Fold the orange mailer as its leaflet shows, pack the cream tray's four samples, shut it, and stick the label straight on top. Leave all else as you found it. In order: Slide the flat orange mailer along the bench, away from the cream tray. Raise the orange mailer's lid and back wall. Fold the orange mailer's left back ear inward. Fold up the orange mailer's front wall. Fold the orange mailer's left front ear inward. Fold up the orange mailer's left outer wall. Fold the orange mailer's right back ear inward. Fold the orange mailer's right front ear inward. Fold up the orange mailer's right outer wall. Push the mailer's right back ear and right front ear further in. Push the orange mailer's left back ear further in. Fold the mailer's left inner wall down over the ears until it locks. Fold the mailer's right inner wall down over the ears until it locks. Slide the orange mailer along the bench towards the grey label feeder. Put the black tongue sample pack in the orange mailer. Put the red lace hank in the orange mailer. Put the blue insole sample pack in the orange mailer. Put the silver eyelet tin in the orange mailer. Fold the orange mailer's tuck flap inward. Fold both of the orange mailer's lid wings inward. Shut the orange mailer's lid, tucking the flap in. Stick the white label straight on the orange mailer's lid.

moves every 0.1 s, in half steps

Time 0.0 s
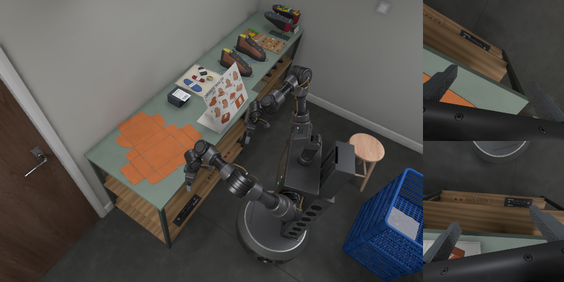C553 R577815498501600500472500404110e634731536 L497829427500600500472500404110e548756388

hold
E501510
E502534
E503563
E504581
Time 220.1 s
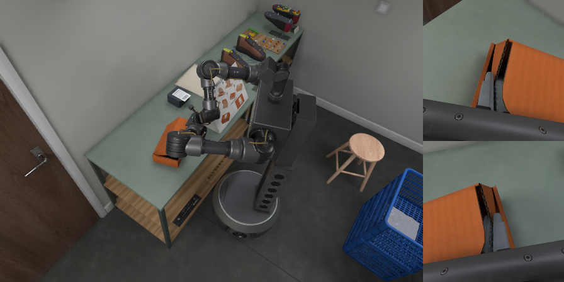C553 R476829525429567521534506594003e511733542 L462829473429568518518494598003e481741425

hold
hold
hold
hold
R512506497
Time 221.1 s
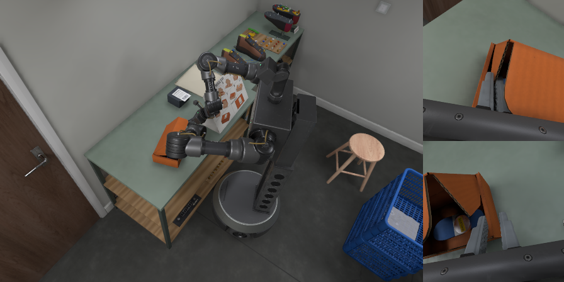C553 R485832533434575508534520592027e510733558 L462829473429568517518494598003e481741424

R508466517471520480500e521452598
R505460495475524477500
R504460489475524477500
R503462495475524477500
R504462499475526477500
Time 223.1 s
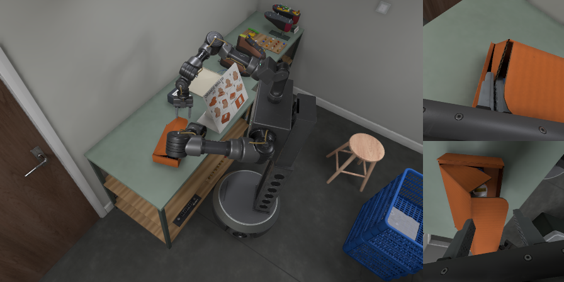C553 R478805517502595469600500505062e518723587 L462829473429568517518494598003e481741425

R468502458488528474500
R466502458488530474500
R468502458488530474500
R466502458488530472500
R471508459488526474500
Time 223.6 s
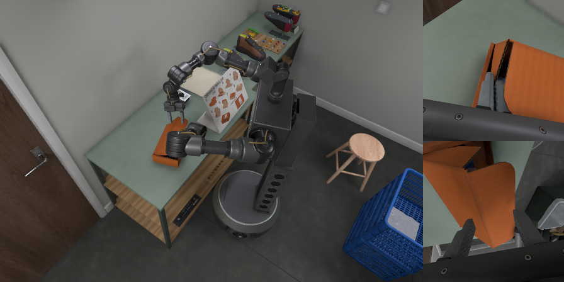C553 R470805507514589457595476481062e512731575 L462829473429568517518494598003e481741425

R478520466491522479500
R490534473495516487495
R503542485
R509536494498502498500
R506520501
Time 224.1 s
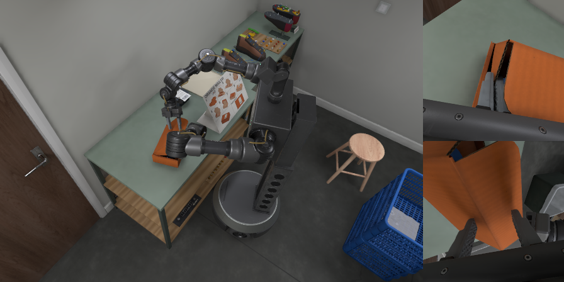C553 R469812502517586452591467474056e510739570 L462829473429568517518494598003e481741425

hold
hold
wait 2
L500498500500500498515
hold
hold
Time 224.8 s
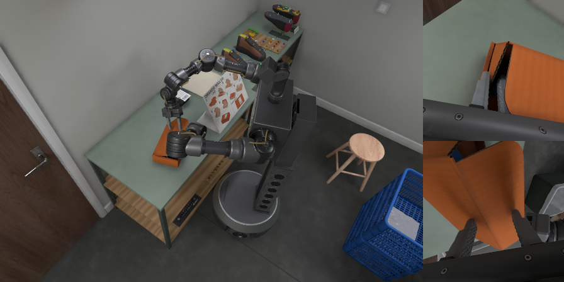C553 R469812502517586452591467474056e510740571 L462829473429568517518494598018e481741424

hold
hold
hold
L512506497
L534516488501500496500e500496529
L539522471502502489500e502502473
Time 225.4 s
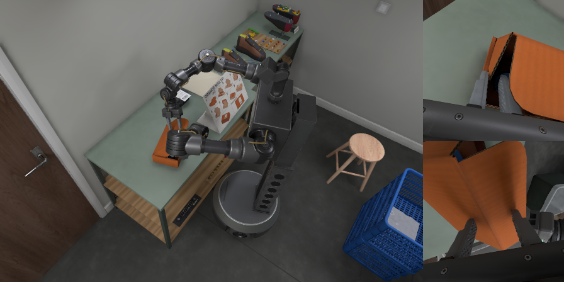C553 R469813502518586452591467474057e510740570 L466831471430569518519493598018e481741427

L516514453502504483500e513514370
L495506438503506477500e532522299
L474506438504508472512
L446510459505512466500
L418516479506514462500
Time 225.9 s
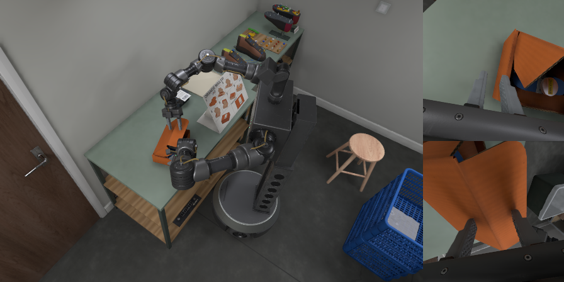C553 R469813502517586453591467473057e510740571 L461834459449583523522486597028e488746390

L402518491506514460500
R500504502501498504500 L401520495506514460500
R500508498505494511500 L403524505506514460500
R501514496506490519500 L409528522508512461540e464512581
R507516494505492523500 L418534545506510464540
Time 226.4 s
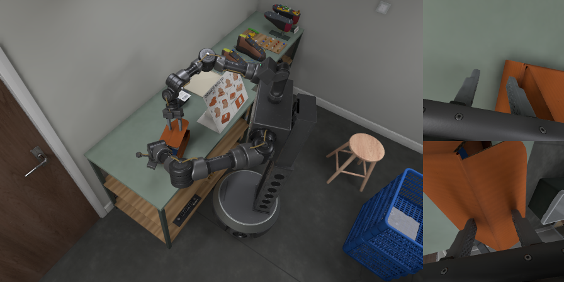C553 R469814502513589455594474476057e510740571 L439839460480593531526474593044e487749393

R511518495505496523497e506494529 L433538568505510466540
R514518497505498523500e506498529 L452540590504508471538
R514516497505500523500 L475534604502506479500
R514518497505500521500 L503524610500502490500
R516516497504500520500 L526516611
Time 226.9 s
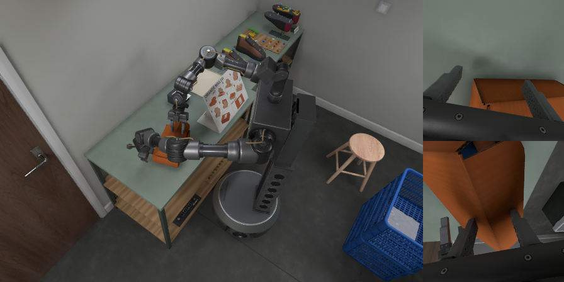C553 R472819501494591460597496477054e511740578 L430848484503594534525466591096e480758429

R514514497503500516500 L536512609
R510510498503500512500 L535510597
R506508499 L536506570
L532504542
L520500518502500500500
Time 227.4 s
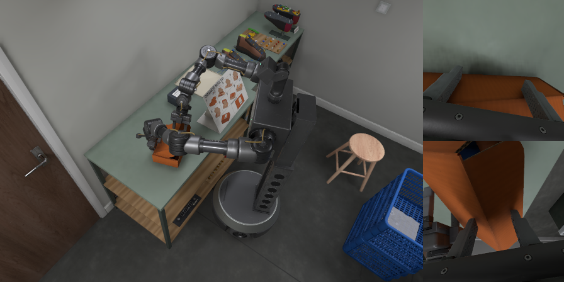C553 R473820501487591461597504476054e512741580 L438850503502594534525466591096e481760440

hold
hold
hold
R500504500504498507496
R498508500506498517500
R498510502507500523500
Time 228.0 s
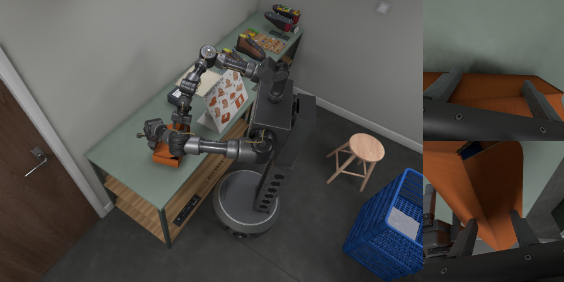C553 R473821501482591463597510477051e512740580 L439850503502594535525466590096e481760440

R500510502506500525495
R500510502506500525500 L500500500
R500510502506500525497
R500510502508500527500
R502512500508500527497e497498488
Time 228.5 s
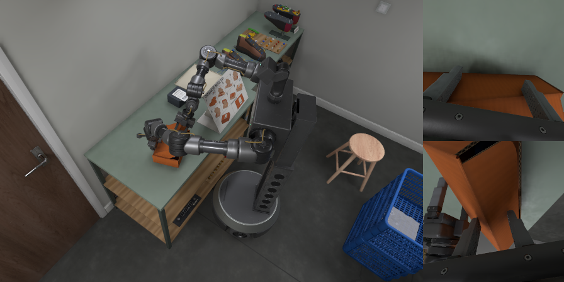C553 R473823501464587466593529478044e512741580 L439850503502594535525466590096e481760440

R502512500508500527500
R500510500507500525500
R500510500507498525500
R500514500506498525497
R502520500506500529509
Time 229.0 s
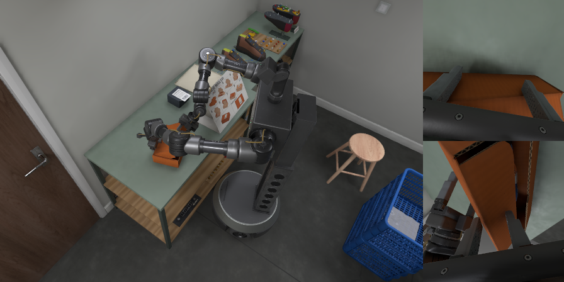C553 R474825501444578471583553481038e511743577 L439850503502594535525466590096e481760440

R506524499509500531500
R508526498508500527500
R508524498507500521500
R506522499503500514500
R506520499502500510500
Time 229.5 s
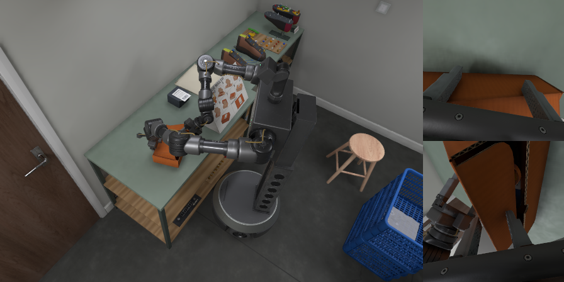C553 R476831500429566475570569483040e509750571 L439850503502594535525466590096e481760440

R502514500
hold
R498502500
R498502500
Re499494496
hold
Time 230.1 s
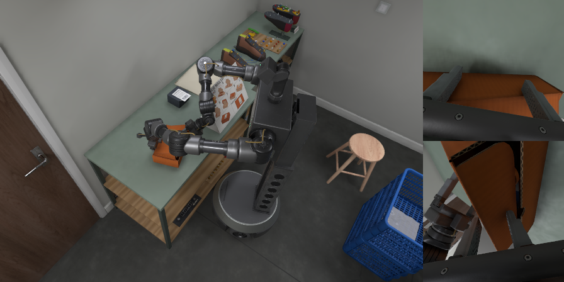C553 R476832500428564475569571484041e509751570 L439850503502594535525466590096e481760440

hold
hold
R502510500500500502500
R506520501501498504517
R512524499501498496500
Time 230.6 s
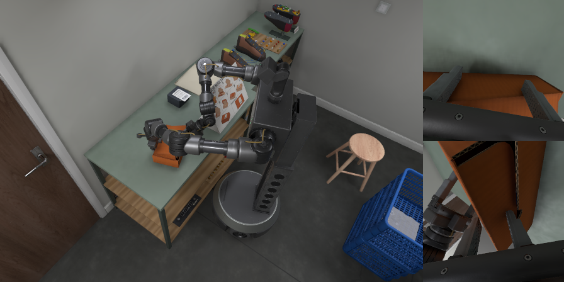C553 R477834500427563475568572484041e509753570 L439850503502594535525466590096e481760440

R516520499499500486531
R520520498495500479500
R520522496495500479500
R518524496495500477500
R518532496494500473500e503506514
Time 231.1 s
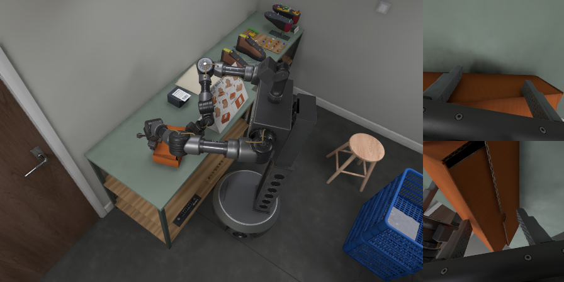C553 R481839499439574472579559482073e509755572 L439850503502594535525466590096e481760440

R512532497494500473500
R510532500494500475500
R508530500495500477500
R506526501495500479500
R504516501
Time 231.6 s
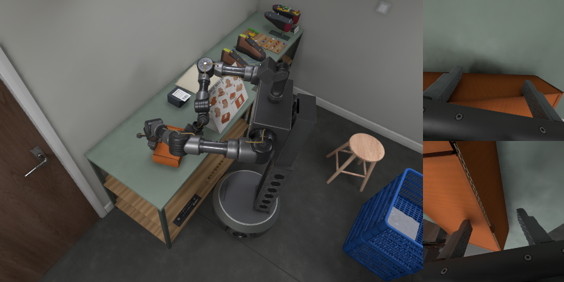C553 R483846499453583468588542480072e510758576 L439850503502594535525466590096e481760440

hold
R502506502501502496500
hold
hold
R502504502
R506490501500500498460 L496488499500500500464
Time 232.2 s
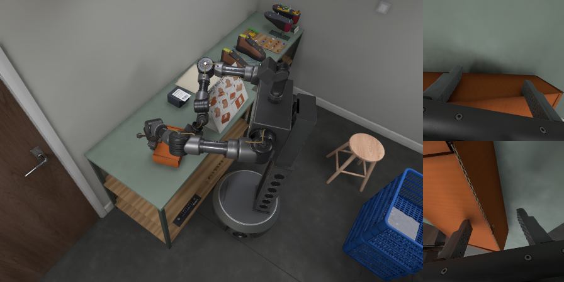C553 R483846499454583469589541479073e510758576 L439850503502594535525466590096e481760440

R514464499500500498460 L485464499
R520436506499500496460 L480438500500500500460
R525416521500500490471e506420519 L487420505500500500460e501442506
R529410539501500484500e517406539 L500432518502498500461
R529408549500500480500 L514462536508494500500
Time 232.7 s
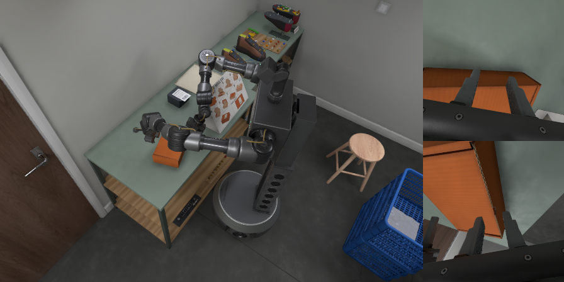C553 R488831503460586469591536479030e511744580 L436836504502593535525465590036e481751440

R528410553499502476500 L527492560516490499500
R526410554499502476500 L538502582524484499500
R528410551499500476500 L548502600530482498500
R529410551499500478500e547428557 L554498609534480499500
R530410553499500478500e551432554 L555498611534478499500
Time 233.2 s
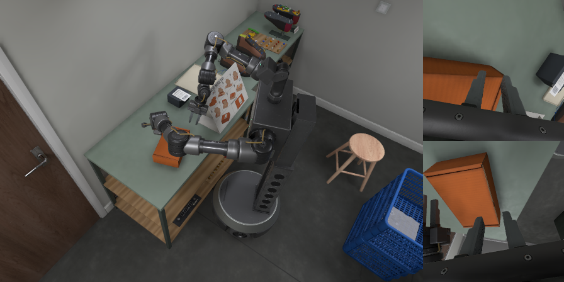C553 R495809515477592468596517478030e521725595 L446835525497584554513447584026e480758437

R528412553499502478500e552440552 L555498611534478499500
R524420546497502478500e549452545 L555500613536478498500
R520436537498500482500 L553498613537478500500
R514456526499500488500 L552498609535478501500
R508472517500500492500 L552498609534478499500
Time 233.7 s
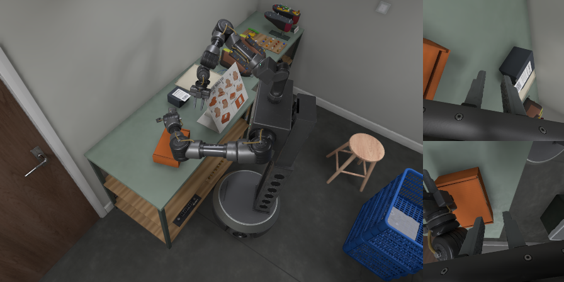C553 R501791526491594467597502477030e532714605 L459835553486565574498425566026e483774442

R504486507 L552498607534478499500e529570549
L554500607535478501500e537574557
R500498500 L554502599537482502500e543576556
L558510586538486504500
L555516566539490508500
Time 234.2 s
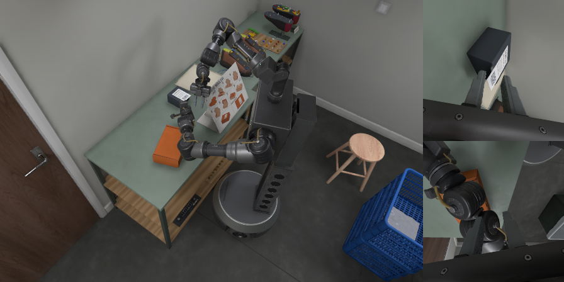C553 R501789527492594467597500477030e532713606 L472835578473541587489409539026e492793455

L555522547539494510500
R500500500 L555524535541498511500
L555526529540500514500
L548524522536500513500
L536518517527500511500
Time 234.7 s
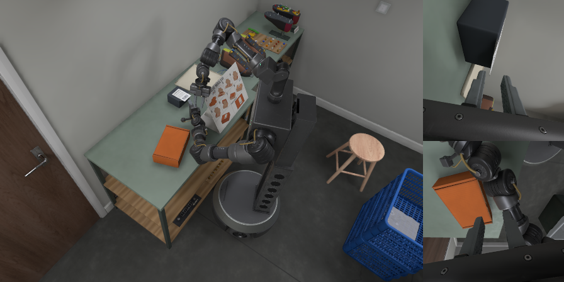C553 R501789527492594467597500477030e533713606 L485840587468508595497400508026e509813462

L524512509518500506500
hold
hold
hold
hold
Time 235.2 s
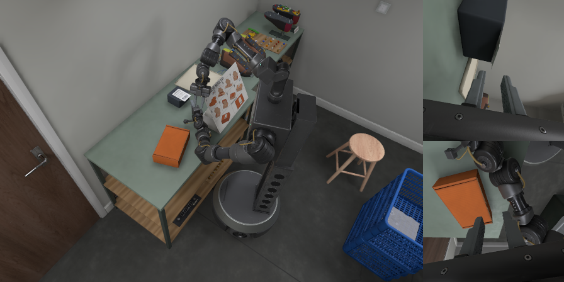C553 R501789527492594467597500477030e533713606 L488842588468500595499400500026e514817465

hold
hold
R502498498
hold
R502498498
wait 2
L489500517500500502494
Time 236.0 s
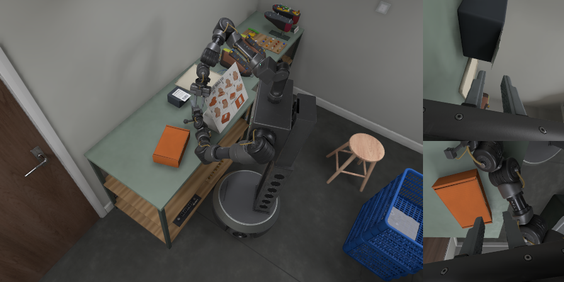C553 R501789527492594467597500477030e533713606 L488842588468500595499400500026e514817465

L476500532500498502490
L470500541
L471502537
L475500528
L487500515
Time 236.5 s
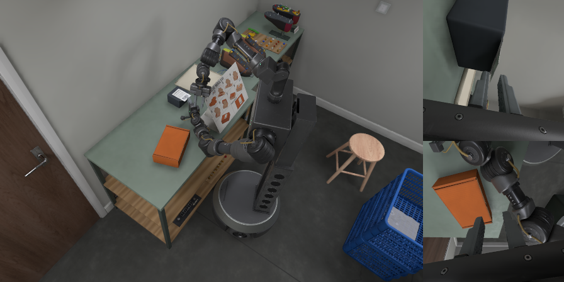C553 R501789527492594467597500477030e533713606 L482842596468500595500400500016e519814476

hold
L500500500
hold
hold
R500498500 L500498500
Re504504499 Le484504491
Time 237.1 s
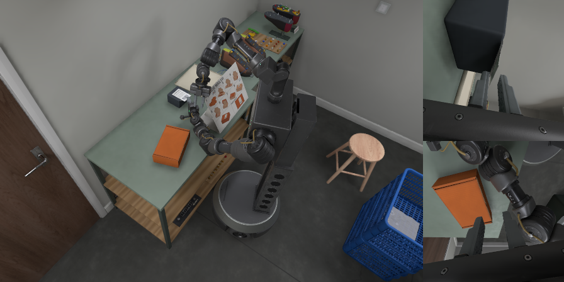C553 R501789527492594467597500477030e533713606 L481842597468500595500400500016e520813478

Re508508500 Le477510487
Re510512500 Le474518483
R500498500e510512500 Le478518484
R502500500e508512498 Le481516488
R502500500e506506499
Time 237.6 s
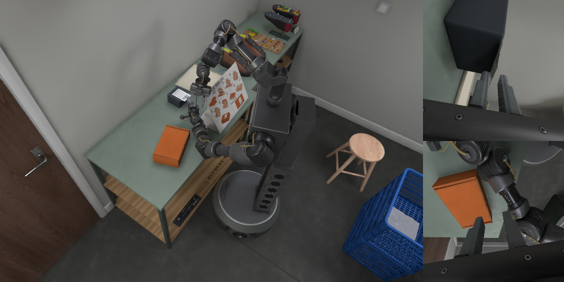C553 R501789527492594467597500477030e535716605 L481842597468500595500400500016e515817475

hold
hold
hold
hold
L495502507500496498500
L490504512500494498484
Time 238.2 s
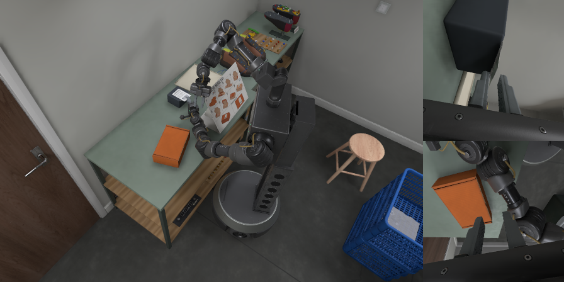C553 R501789527492594467597500477030e535716605 L481842598466500594500400500016e514817475

R500500500 L492502510
hold
hold
hold
hold
L500502500500498500500
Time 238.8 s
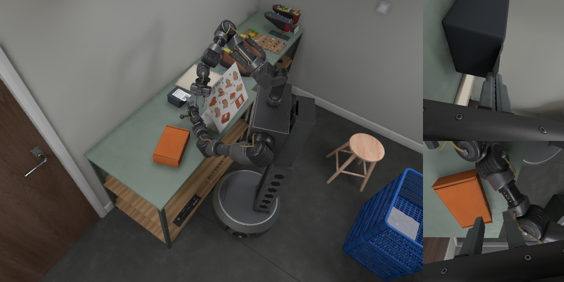C553 R501789527492594467597500477030e535716605 L480842599465500594500400500000e516817477

hold
hold
L497476503
L491450504
L485428499
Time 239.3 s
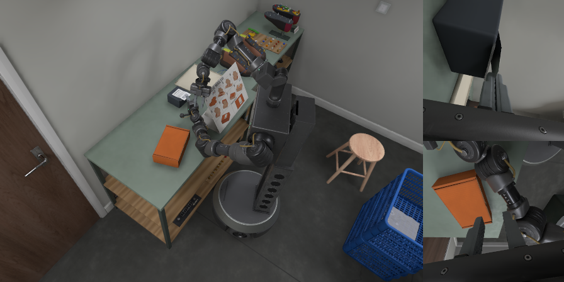C553 R501789527492594467597500477030e535716605 L479838599464500593500400500000e513815476

L486432483500498498500
L488454445500494498500
L494478407499490496500
L495494384499488494500e457514389
L496496380499488494500e466512391
